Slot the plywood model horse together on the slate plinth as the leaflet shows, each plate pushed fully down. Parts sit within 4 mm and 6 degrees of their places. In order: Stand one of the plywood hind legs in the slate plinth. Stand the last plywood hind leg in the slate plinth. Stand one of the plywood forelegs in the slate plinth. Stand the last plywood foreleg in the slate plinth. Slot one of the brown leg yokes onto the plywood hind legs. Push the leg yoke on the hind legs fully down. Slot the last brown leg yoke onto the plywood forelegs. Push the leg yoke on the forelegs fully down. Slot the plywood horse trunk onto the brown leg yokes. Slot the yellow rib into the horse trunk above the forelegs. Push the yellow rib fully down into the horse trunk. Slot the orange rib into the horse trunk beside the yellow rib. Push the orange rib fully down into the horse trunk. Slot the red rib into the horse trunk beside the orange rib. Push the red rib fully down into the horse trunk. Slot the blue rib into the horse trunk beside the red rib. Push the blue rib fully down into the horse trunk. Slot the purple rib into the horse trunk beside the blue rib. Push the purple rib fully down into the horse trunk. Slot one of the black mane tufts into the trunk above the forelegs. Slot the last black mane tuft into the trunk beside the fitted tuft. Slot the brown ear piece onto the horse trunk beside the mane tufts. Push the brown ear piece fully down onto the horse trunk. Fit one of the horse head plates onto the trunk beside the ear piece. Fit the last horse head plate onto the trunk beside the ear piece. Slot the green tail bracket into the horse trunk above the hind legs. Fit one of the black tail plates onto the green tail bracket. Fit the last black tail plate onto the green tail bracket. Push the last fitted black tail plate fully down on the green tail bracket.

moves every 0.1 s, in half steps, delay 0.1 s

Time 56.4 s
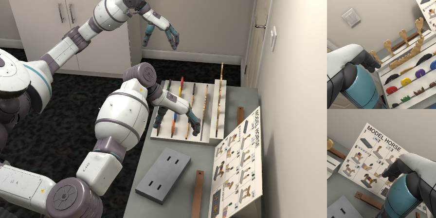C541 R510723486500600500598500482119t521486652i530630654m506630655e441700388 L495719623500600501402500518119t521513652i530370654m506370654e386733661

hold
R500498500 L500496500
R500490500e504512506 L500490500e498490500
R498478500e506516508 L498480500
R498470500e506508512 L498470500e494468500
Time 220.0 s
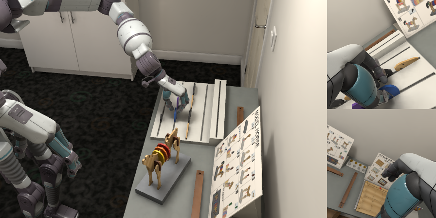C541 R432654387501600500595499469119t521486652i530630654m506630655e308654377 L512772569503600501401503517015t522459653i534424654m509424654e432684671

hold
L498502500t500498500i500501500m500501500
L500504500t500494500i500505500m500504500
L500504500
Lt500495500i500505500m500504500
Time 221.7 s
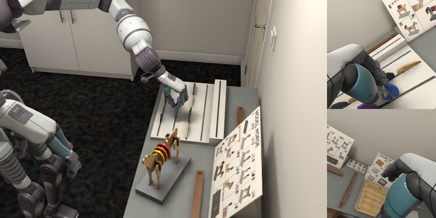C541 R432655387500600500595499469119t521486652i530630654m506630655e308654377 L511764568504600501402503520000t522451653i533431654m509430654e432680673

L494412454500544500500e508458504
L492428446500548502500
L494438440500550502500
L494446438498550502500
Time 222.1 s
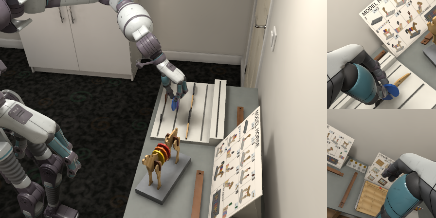C541 R432655387500600500595499469119t521486652i530630654m506630655e308654377 L510747560504600500411504546000t522451653i533431654m509430654e434672674

L494452436498550500500
L492454436498550500500
L492458436500550502500
L492462438500548502500e533480461
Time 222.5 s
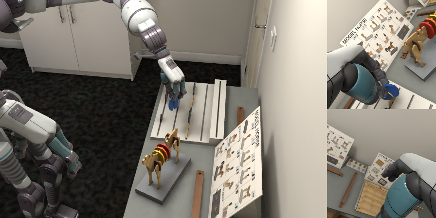C541 R432655387500600500595499469119t521486652i530630654m506630655e308654377 L508737547504600499432503574000t522451653i533431654m509430654e438668669

L494466434498548502500e534484455
L494468434498548500500
L492468434500550500500
L490470434500550502500
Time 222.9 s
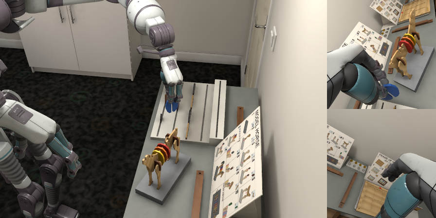C541 R432655387500600500595499469119t521486652i530630654m506630655e308654377 L507729535503600498461503592000t521451653i533431654m509430654e445665661

L492470434500550502500
L491472432500548502500
L491472428500548500500e537502421
L489472424500548500500e537500411
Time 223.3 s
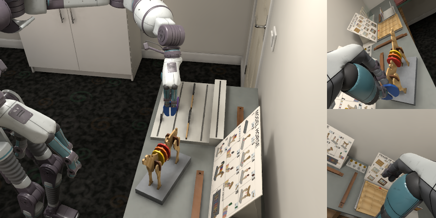C541 R432655387500600500595499469119t521486652i530630654m506630655e308654377 L505723521501600497495503600000t521451653i533431654m509430654e452666647

L489472420500548500500e534500401
L489474412500548500500e532500389
L489482406500548500500e530500379
L489508406500540502500e524508381
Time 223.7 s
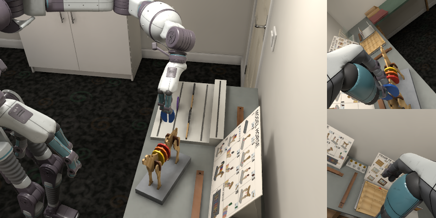C541 R432654387501600500595499469119t521486652i530630654m506630655e308654377 L503717505500600497529503596000t521451653i533431654m509430654e459666628

L489530414502528500500
L492548446502516500500
L497544480
L502528502
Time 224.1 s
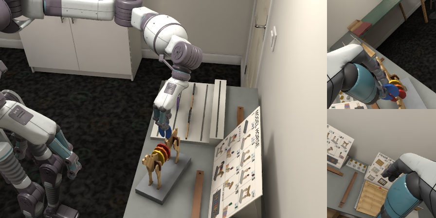C541 R432655387500600500595500469119t521486652i530630654m506630655e308654377 L500722488499600498549503587000t521451653i533431654m509430654e462669607

Lt504472488
hold
hold
hold
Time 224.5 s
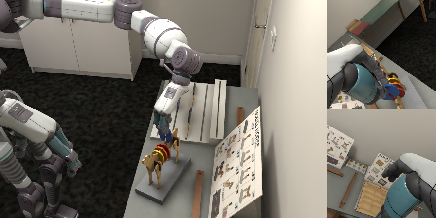C541 R432654388501600500595499469119t521486652i530630654m506630655e308654377 L501725489499600497550503587000t522451653i533431654m509430654e462671606

hold
hold
L502502504498498502500
L502506504
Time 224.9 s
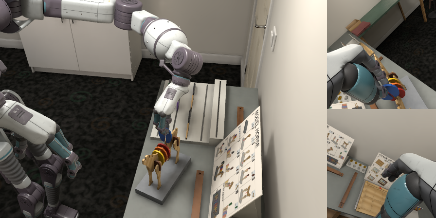C541 R432655387501600500595499469119t521486652i530630654m506630655e308654377 L501726488499600497550503587000t522451653i533431654m509430654e462671606

L500512502
L500512498
L500512498
L500512500
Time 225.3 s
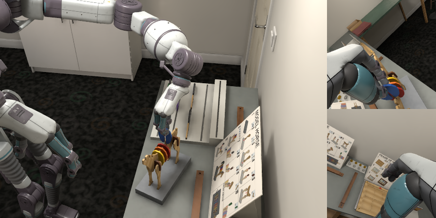C541 R432655387501600500595499469119t521486652i530630654m506630655e308654377 L501728489498600497549504587000t522451653i533431654m509430654e462673607

L500512500
L500512502
L500512500
L502512500
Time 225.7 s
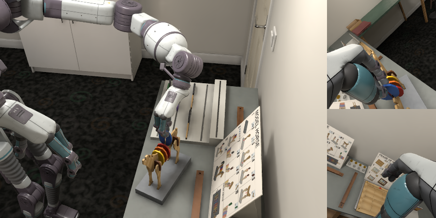C541 R432654387501600500595499469119t521486652i530630654m506630655e308654377 L501730489498600497549504587000t522451653i533431654m509430654e461674607

L500512500
L500512500
L500512500
L500512500e500500502
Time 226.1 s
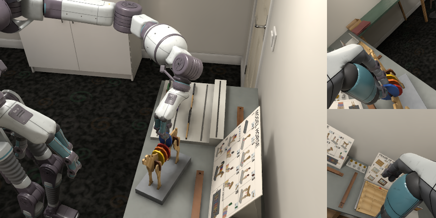C541 R432655387501600500595499469119t521486652i530630654m506630655e308654377 L501732489498600497549504587000t522451653i533431654m509430654e461675607

L500512500e500498502
L500512500
L500512500
L500512500t505473488m498513493
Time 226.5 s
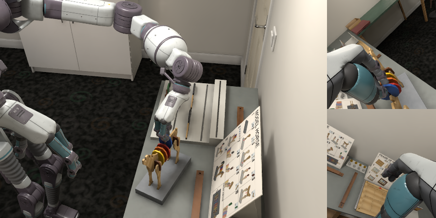C541 R432655387501600500595499469119t521486652i530630654m506630655e308654377 L501735489498600497549504587000t522451653i533431654m509430654e461676606

L500512500
L500510498
L500512500
L500512500
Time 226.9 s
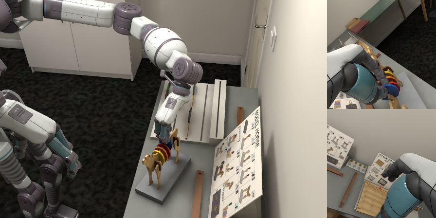C541 R432654387501600500595499469119t521486652i530630654m506630655e308654377 L501737489498600497549504587000t522451653i533431654m508430653e461677606

L500512500
L500510500
L500508500
L500506500
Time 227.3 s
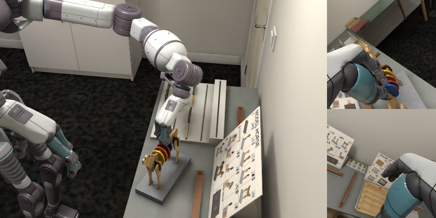C541 R432655387501600500595499469119t521486652i530630654m506630655e308654377 L501740489498600497549504587000t522451653i533431654m508430653e461678606

L500506500
L500504500
L500502500
hold
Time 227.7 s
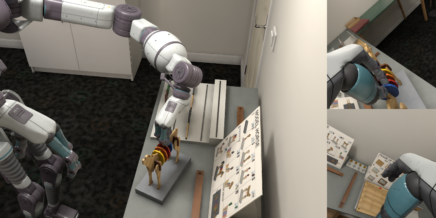C541 R432655387501600500595499469119t521486652i530630654m506630655e308654377 L501741489498600497549504587000t522451653i533431654m508430653e460679606

hold
Lt502486495i499507497m500506497
Lt500499500i500501500m500501500
Lt500501500i500499500m500499500
hold
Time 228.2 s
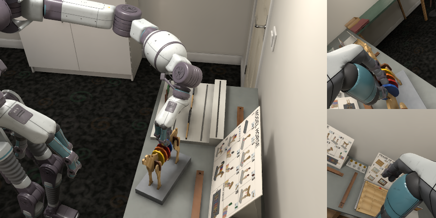C541 R432655387501600500595499469119t521486652i530630654m506630655e308654377 L501741489498600497549504587003t521452653i533430655m508429654e460679606

Lt500500499i500499500m500499500
Li500499500m500499500
Lt500504500i500495500m500495500
Lt500507500i500494500m500493500
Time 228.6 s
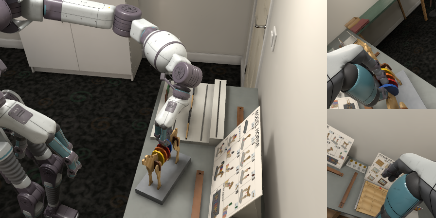C541 R432655387501600500595499469119t521486652i530630654m506630655e308654377 L501741489498600497549504587005t521454653i533428655m508428654e460679606

Lm501495500
Li500498500
L500500500t500503501m501498501
L500496500t500503501
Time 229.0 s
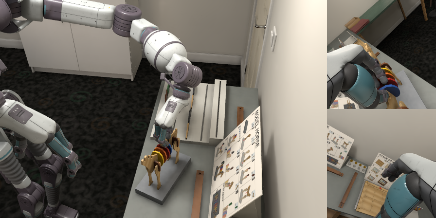C541 R432655387501600500595499469119t521486652i530630654m506630655e308654377 L501741489498600497549504587014t521458652i533424654m509423654e460679606

L500492498t500503501
L500490496t500503501i501499501
L498490492t500500501i501500500m500501500
L496494490t500499500i500501500m500502500
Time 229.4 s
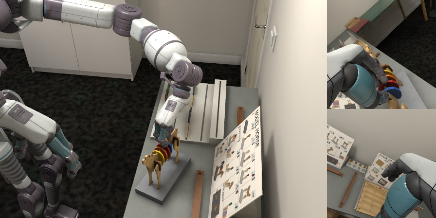C541 R432655387501600500595499469119t521486652i530630654m506630655e308654377 L501739488498600497549504587019t521461654i534423655m509421654e461679606

L496496490m500503500
L498498490
L498498490
L496500490
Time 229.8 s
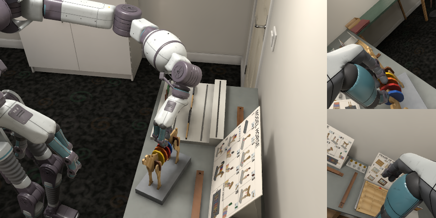C541 R432655387501600500595499469119t521486652i530630654m506630655e308654377 L500738486498600497549504587016t521460653i534424655m509424654e461678604

L496502490
L496502488
L498502490
L498504492
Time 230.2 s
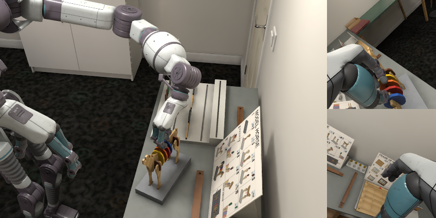C541 R432655387501600500595499469119t521486652i530630654m506630655e308654377 L499739484498600497549504587016t521460653i534424655m509424654e461678603

L498506496e502496498
L498508498
L500506500
L500508500
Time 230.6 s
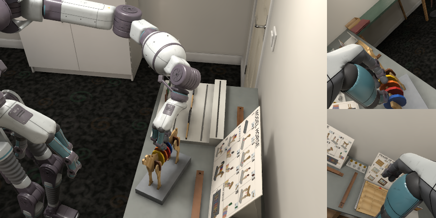C541 R432654387501600500595499469119t521486652i530630654m506630655e308654377 L499739483498600497549504587015t521459653i534424655m509424654e461678602

L500500500
hold
hold
hold
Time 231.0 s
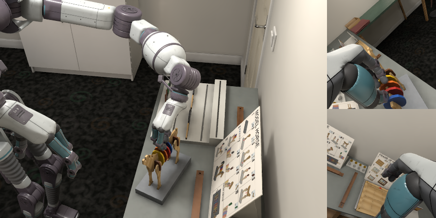C541 R432655387500600500595499469119t521486652i530630654m506630655e308654377 L499739483498600497549504587015t521459653i534424655m509424654e461678602

hold
hold
L518482503
L540464511500498500500
L577454523500486500500
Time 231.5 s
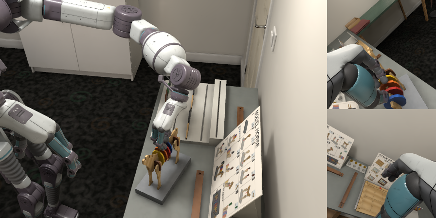C541 R432655387501600500595499469119t521486652i530630654m506630655e308654377 L500739484498600497549504587015t521460653i534424655m509424654e461678602

L603462538500474500500e506472502
L616468556500462500500e505472518
L615468570500456500500e503472534
L603468582500452498500e500474554
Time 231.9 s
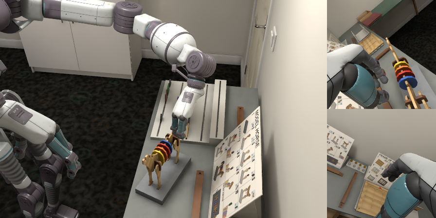C541 R432655387501600500595499469119t521486652i530630654m506630655e308654376 L519730490498600496534504594015t521460653i534424655m509424654e462672602

L587470593500450498500e497478572
L568472602500450498500e491478592
L552472608500450498500e486476607
L532476611500450498500e478476619
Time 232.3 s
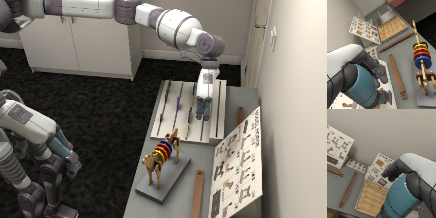C541 R432655387501600500595499469119t521486652i530630654m506630655e308654377 L537724508500600496501504600015t521460653i534424655m509424654e462668615

L516478611500450500500e473474623
L500482610500450500500e465472623
L490484608500450500500e456470620
L478488609500450500500
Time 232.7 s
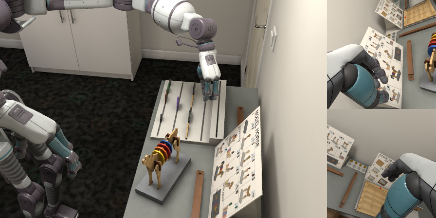C541 R432655387501600500595499469119t521486652i530630654m506630655e308654376 L542720531501600497466503594015t521460653i534424655m509424654e457662639

L470492607500450500500
L462502605500450500500
L456506604500450500500
L450514606500450500500
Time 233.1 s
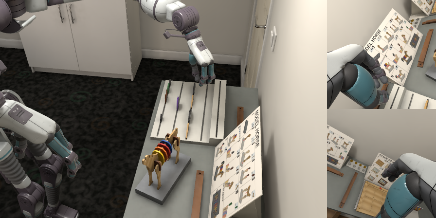C541 R432655387501600500595499469119t521486652i530630654m506630655e308654377 L536718553503600497435504576015t521460653i534424655m509424654e445657662

L444526604500450502500e431494587
L442544600500450502500e433500577
L441562594500452502500
L447590580502454502500
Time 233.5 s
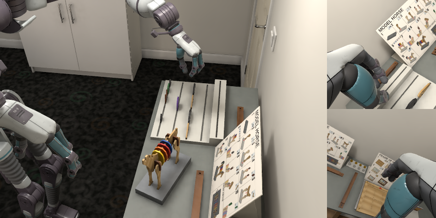C541 R432655387501600500595499469119t521486652i530630654m506630655e308654377 L525723574504600498413504549015t521460653i534424655m509424654e431656680

L456610562502458502500
L471622539502466500500
L485620523502476500500e502536494
L494600510e510528488
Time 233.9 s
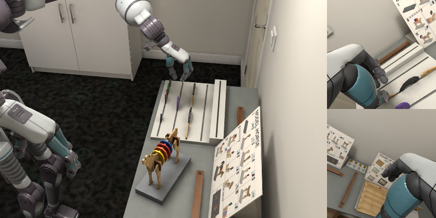C541 R432654387501600500595499469119t521486652i530630654m506630655e308654377 L516743588504600499402504522015t521460653i534424655m509424654e424663687

L498572504e508520488
L500536500500500500500
hold
L498502500
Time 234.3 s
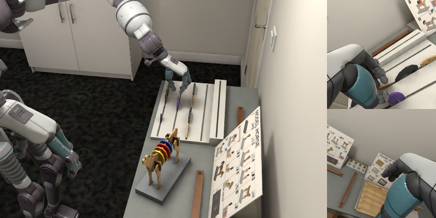C541 R432654387501600500595499469119t521486652i530630654m506630655e308654377 L515759589504600500401504517015t521460653i534424655m509424654e425667684

hold
hold
hold
L502518502
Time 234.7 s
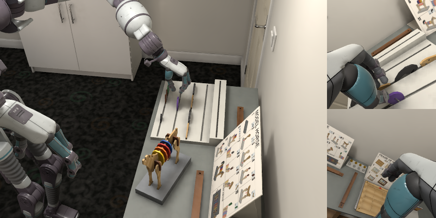C541 R432655387501600500595499469119t521486652i530630654m506630655e308654377 L515759589504600500401504517015t521460653i534424655m509424654e425667684

L502534502
L500550500
L500548500
L500544500
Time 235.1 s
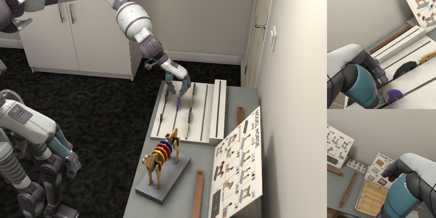C541 R432655387501600500595499469119t521486652i530630654m506630655e308654377 L515765589503600500401503517015t521460653i534424655m509424654e426670683

L500534500
L500518498
hold
L500500500
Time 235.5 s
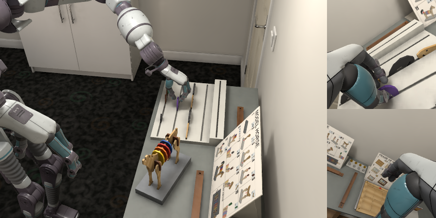C541 R432655387501600500595499469119t521486652i530630654m506630655e308654377 L515772589503600500401503517015t521460653i534424655m509424654e426673682

hold
Lt500498500i500502500m500502500
L502502502t500495500i500505500m500505500
L502504502i500505500m500505500
Lt500495500i500505500m500505500
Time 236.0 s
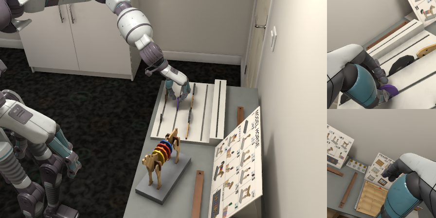C541 R432655387501600500595499469119t521486652i530630654m506630655e308654377 L515772589504600500401504517011t521458653i534426655m509426654e426673682

Lt500495500i500506500m500505500
Lt500498500i500506500m500505500
Lt500494498i499503499m500502499
Lt502482494i498507497m499506496
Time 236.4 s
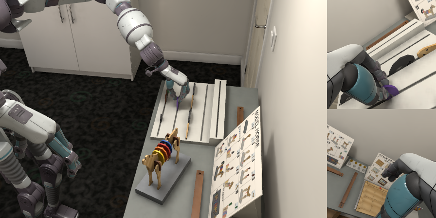C541 R432654387501600500595499469119t521486652i530630654m506630655e308654377 L515772589504600500401504517003t521455654i534432655m509431655e426673682

Lt503471488i497511494m499511493
Lt504470487i497514494m499513493
Lt504470487i497515494m498514493
L500496498
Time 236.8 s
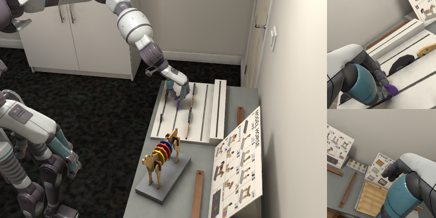C541 R432655387501600500595499469119t521486652i530630654m506630655e308654377 L515772589504600500401504517000t521452653i533432655m510432654e426673682

L500478498t504471488
L498454496e498476508
L497428482500510500500e500466510
L495416460500522500500e504466504
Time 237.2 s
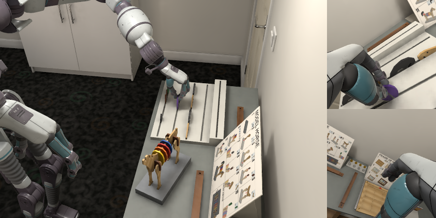C541 R432655387501600500595499469119t521486652i530630654m506630655e308654377 L515768589504600500401504517000t521452653i533432655m507432654e426671682

L492418436500534500500e512470496
L491422422500544502500
L489438418500548502500
L493446418500550502500
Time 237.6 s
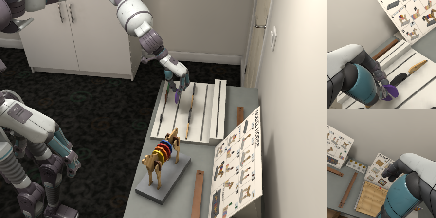C541 R432654387501600500595499469119t521486652i530630654m506630655e308654377 L513752578504600499407504537000t521452653i533432655m507432654e428665682

L493452422500550500500
L493456426500550500500
L491458428498550502500e533476467
L491460426498550502500e535478461
